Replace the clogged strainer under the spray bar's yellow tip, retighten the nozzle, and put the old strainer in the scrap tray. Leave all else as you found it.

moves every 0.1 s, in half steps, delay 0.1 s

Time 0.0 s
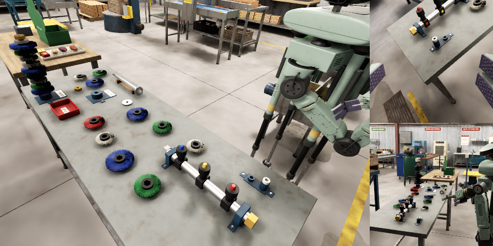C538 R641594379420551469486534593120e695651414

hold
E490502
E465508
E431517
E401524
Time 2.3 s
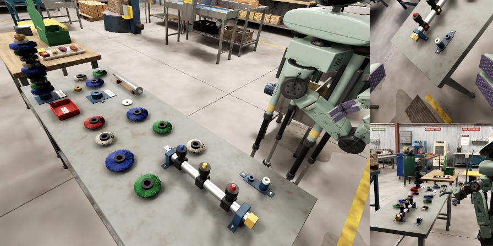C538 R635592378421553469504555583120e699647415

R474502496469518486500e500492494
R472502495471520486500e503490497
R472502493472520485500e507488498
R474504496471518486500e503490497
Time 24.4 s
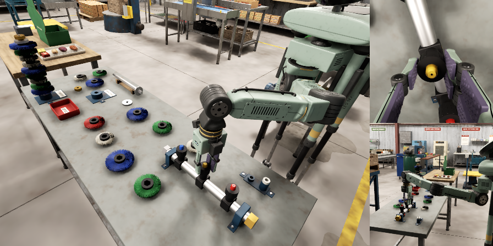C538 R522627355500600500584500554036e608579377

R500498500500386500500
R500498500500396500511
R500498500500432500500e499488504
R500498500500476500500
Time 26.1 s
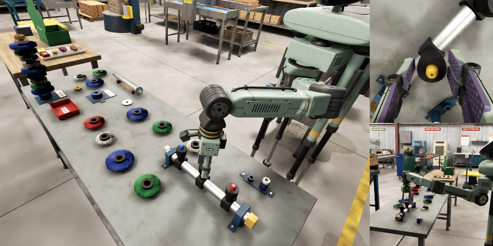C538 R522627355500600500507500600047e608575378

R500500500500592500500
R500500500500610500500e503512497
R500500500500610500500
R500498500500612500500e501510498
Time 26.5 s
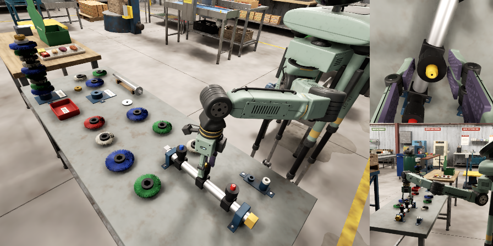C538 R522627355500600500557500582047e608578377

R500500500500614500500
R500500500500612500500e501508498
R500500500500614500500
R500500500500610500500e496506499
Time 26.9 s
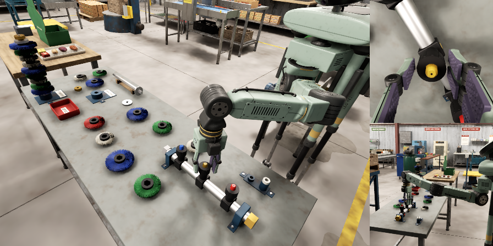C538 R522627355500600500599500513047e608580376

R499500502500614500500
R500500500500614500500e498506499
R500500500500610500500
R500500500500612500500
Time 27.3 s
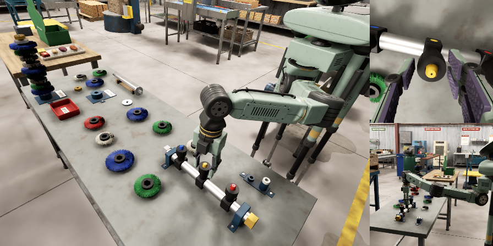C538 R522627355500600500577500436047e608582376

R500500500500614500500e496506499
R500500500500612500500
R500500500500612500500e498504499
R500502500500612500500
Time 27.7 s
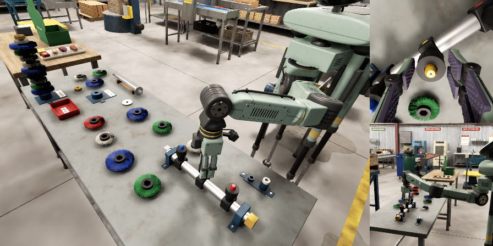C538 R522627355500600500505500400047e608584376

R500500500500610500500e500502500
R500500500500612500500
R500500500500612500500
R500502500500614500500e503508499
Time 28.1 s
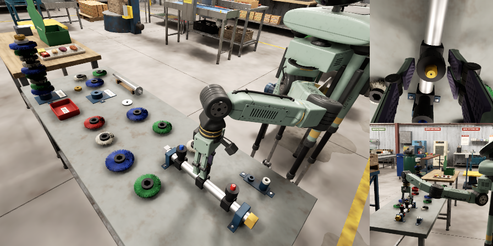C538 R522627355500600500423500436047e607586376

R500500500500614500500
R500498500500610500500e502500501
R500500500500614500500
R501500498500612500500
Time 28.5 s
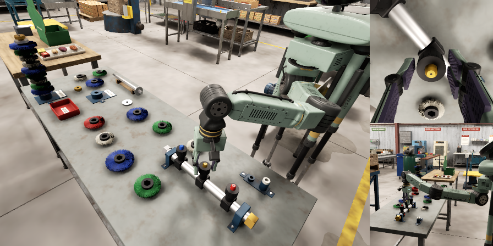C538 R521627355500600500400500504047e607586376

R500500500500612500500e500502500
R500500500500612500500
R500500500500604500480
R500502500500572500500e504502500
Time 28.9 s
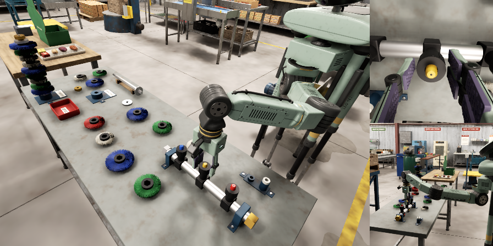C538 R522627355500600500443500582047e607588375

R500500500500532500500
hold
hold
hold
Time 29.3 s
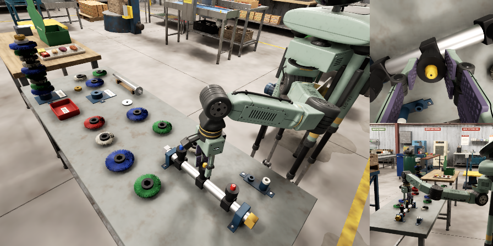C538 R522627355500600500463500593036e607587375

hold
R500496500
hold
hold
R500494500500454500500
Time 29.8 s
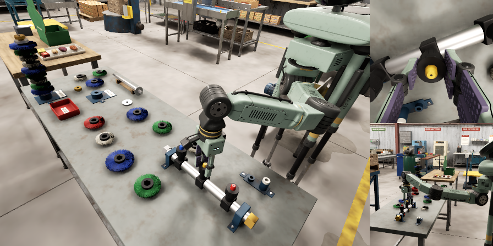C538 R522627355500600500463500593036e607587375

R500494500500408500500e504496501
R500494500499388502500
R500494500500390500500e499492502
R500494500500386500500
